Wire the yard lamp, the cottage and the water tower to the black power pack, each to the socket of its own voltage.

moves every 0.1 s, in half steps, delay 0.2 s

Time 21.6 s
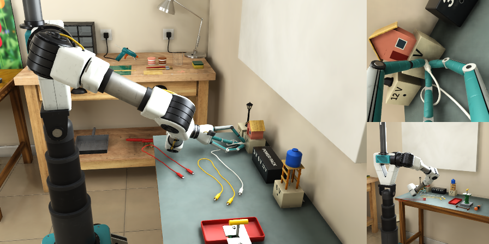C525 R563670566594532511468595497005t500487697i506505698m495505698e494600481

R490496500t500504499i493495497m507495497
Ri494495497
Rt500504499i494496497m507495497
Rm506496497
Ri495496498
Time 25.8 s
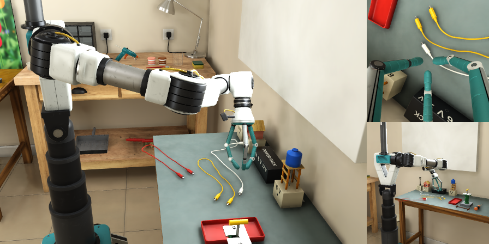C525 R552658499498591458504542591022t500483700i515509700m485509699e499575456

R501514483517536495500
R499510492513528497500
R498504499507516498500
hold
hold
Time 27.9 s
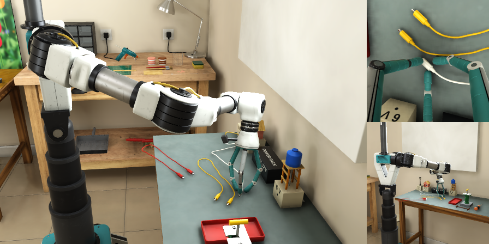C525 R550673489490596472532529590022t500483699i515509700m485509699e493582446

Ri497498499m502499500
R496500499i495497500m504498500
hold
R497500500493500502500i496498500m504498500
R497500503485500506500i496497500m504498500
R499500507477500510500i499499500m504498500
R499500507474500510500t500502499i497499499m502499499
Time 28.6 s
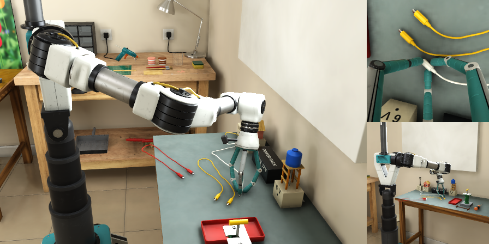C525 R550673488490595471532531589015t500483699i510506700m489507699e494582448

R499502507471498510500t500507498i492497497m507497497
R499502507471498510500t500510497i487493495m512494495
R499500507468500510500e518508589
R501498508471500510500i488494495
R499498507479500506500
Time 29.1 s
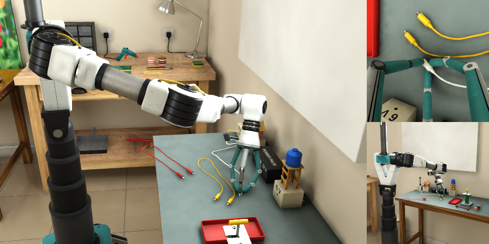C525 R550673488483587453528550582010t500486698i508504699m490505699e498584464

hold
hold
hold
hold
R495490503497492500500t500502500i493498498m507499498
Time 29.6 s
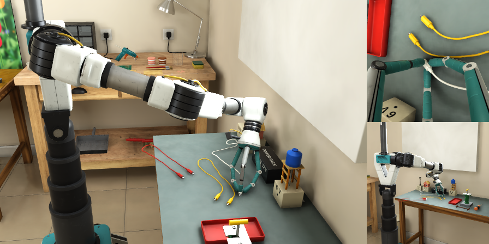C525 R550673489480580444527560575009t500487698i508504699m490504699e499585471

R495480506494482501500i494499498m506499498
R494470511492470501500t500501499i495499498m505500498e508472499
R491464514489462501500t500501499e510460498
R492464519487456503500e513448506
R488468524487456503500i496499499m505499499e511454509
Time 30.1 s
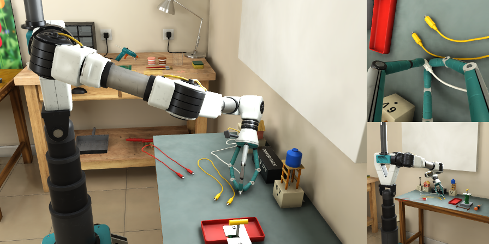C525 R550670489486578439518563576010t500486698i508505699m490505699e500581470

R489470530486454501500t500501500e508464512
R489474532487456500500m504499499
R488478537486454499500
R490480541487456497500
R489484545487454497500m503498499
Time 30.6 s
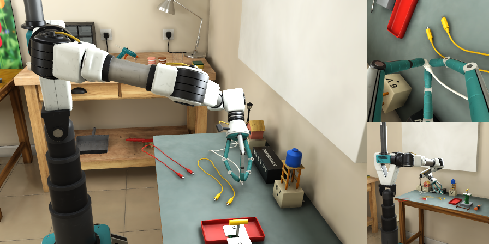C525 R550663494508572431492570571010t500486698i508505699m491506699e502573472

R491486546487454497500i496498499
R491490546488454496500
R491492546488456496500
R491496549489456494500e503490518
R493498551488454493500
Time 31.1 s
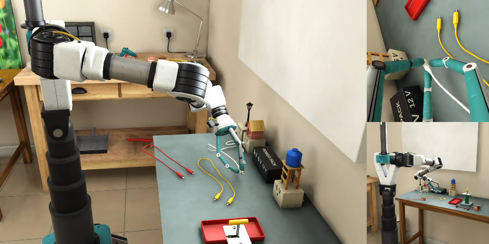C525 R550660503533565431472576558009t500486698i507505699m491505699e503572475

R494500549489454491500m504498499
R494502549489454491500t500502500e500506510
R497504549492454491500t500502499i496498498e499508504
R498508547492454491500t500503499e499508502
R500510544493454489500i496497498
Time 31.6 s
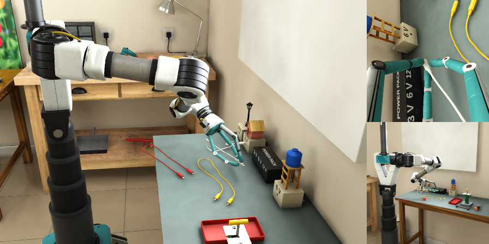C525 R551660515558557442460582540009t500486699i507504699m491505699e503571479

R502512542493454489500
R501514540494454488500m504497498e496520486
R504514537494454488500e491538470
R508518532494454488500e487550453
R511520527496454486500m504498499e483554442
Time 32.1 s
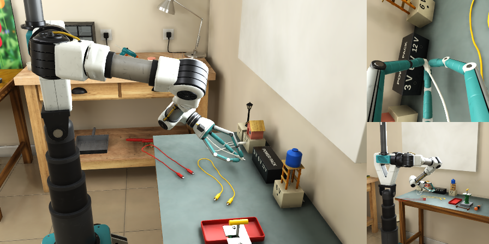C525 R553662525579549463456587521009t500486698i507504698m491504698e502574478

R514522524497454487500e479554437
R515522520499454486500e475552429
R519522515499454486500e472546423
R520522511500454487500t500503499i495497498m505498498e469542421
R519518505500462487500e472530433
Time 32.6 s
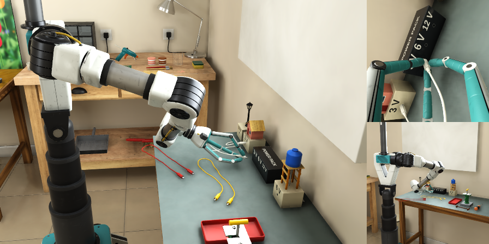C525 R557667532591541490460591504009t500486698i507504698m491504699e498586465

R514512501500472490500e479520450
R507506501501484493500
hold
R499498502500496500500
hold
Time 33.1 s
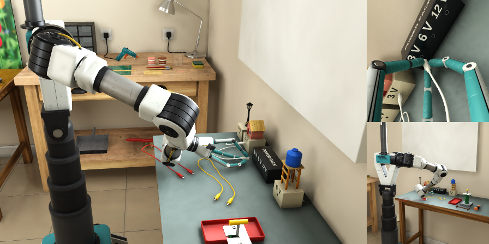C525 R560670535593534511466594496008t500486698i507504698m492504698e494590456

hold
hold
R504498501501496498500e495504491
R513498500500494497500e491506482
R516498500500494497500e489510481
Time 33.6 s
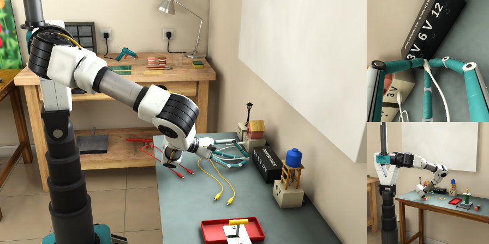C525 R560670535593534512466594496008t500486698i507504698m492504698e494590455

R514498501e490512484
R512498502501498498500e490514487
R512498502e490514490
hold
hold
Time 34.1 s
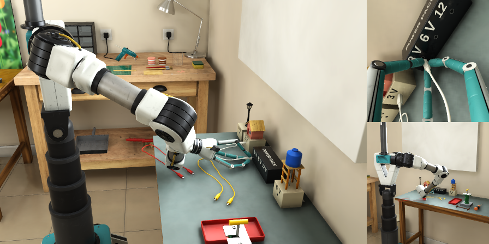C525 R564670535593533515467594495008t500486698i507504698m492504698e492592452

hold
hold
hold
R502496501t500506499i492496497m508496497
R506496502t500514495i482490492m518490492
R509496502t500523491i471483485m528483485
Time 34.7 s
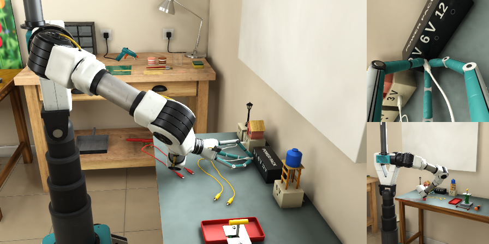C525 R564670535593533515468594495008t500486698i507504698m492505698e492593452

R513496503t500524490i469482483m530482483
R516496503i470481483
R519498502t500522491m530481483
R519498502
R522498502t500521492
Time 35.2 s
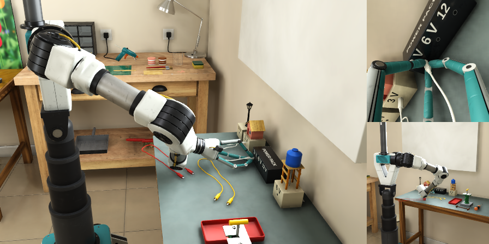C525 R566670535593533515468594495005t500489697i505505698m494506698e492593452

R516500503
R516500500
R516502500
R517504501
Rt500522491i471481483m529481484
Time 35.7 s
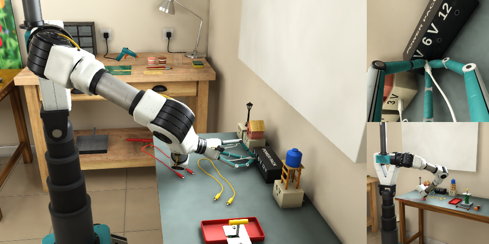C525 R567670535593533515468594495005t500489697i505505698m494505698e492593452

hold
hold
R512502502t500516495i478485489m522486489
R506500502t500512497i483488492m517489492
R502498501t500509498i487491494m513491494
R496498502t500507499i489493496m510493496
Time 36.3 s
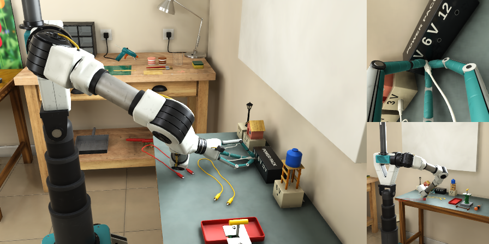C525 R567670535593533515468595495005t500488697i505504698m494505697e492593452

R492496501t500506499i491494497m508494497
R489496501t500505499i492495497m507495497
Rt500505499i493495497m506496498
R492498501t500504499i493496497
Ri494496498m505497498
